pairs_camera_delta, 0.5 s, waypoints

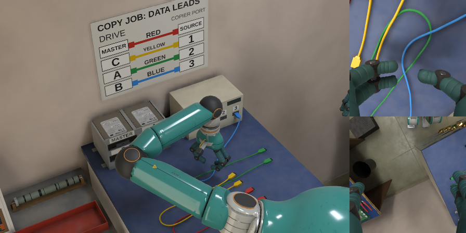R 551 -25 1536, 3 78 63, -100 5 -1, 126, tips 0 -75 146, 12 74 147, -12 74 147. L 111 156 1771, 2 78 63, -85 -32 42, 26, tips 0 22 129, 12 -21 131, -12 -21 131. Base. Camera 1290, -4 -78 -63

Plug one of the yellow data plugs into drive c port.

R: position x=+0 y=+0 z=+0 | L: position x=+76 y=+13 z=+9 rotation rx=+0.3 ry=+11.7 rz=+8.6 grip=-1 thumb thumb_x=+0 thumb_y=+0 thumb_z=+0 index index_x=+0 index_y=+0 index_z=+0 middle middle_x=+0 middle_y=+0 middle_z=+0 | base forward=+0 left=+0 turn_left=+0.0
